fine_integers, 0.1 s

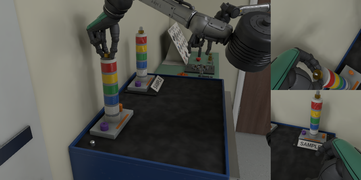R 426 -252 171, 7 49 -87, 99 -14 0, 39, tips 15 9 125, 15 84 126, 6 44 74, -10 40 66, -21 39 59. L 686 149 259, 0 1 -100, -89 46 1, 21, tips 15 -29 124, 24 -65 126, 7 -66 125, -10 -43 56, -22 -41 51. Base. Camera 399 823 461, 26 -87 -41, -96 -28 -3
42588,-25231,17077,-20774,-17961,-5476,3937,1542,936,12452,1524,8380,12565,649,4366,7439,-1004,4011,6566,-2144,3904,5919,68639,14887,25917,-16295,26849,149,2114,1477,-2944,12386,2386,-6533,12596,664,-6583,12495,-1006,-4308,5585,-2175,-4137,5130,0,0,0

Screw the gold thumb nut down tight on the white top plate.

42570,-25202,17093,-20779,-17964,-5476,3947,1547,947,12454,1526,8396,12566,651,4371,7371,-1010,4028,6573,-2112,3902,5918,68667,14750,25987,-20691,23536,48,2611,1525,-2633,12388,2336,-6828,12598,664,-6889,12497,-1019,-4338,5560,-2103,-4050,5211,3,6,0
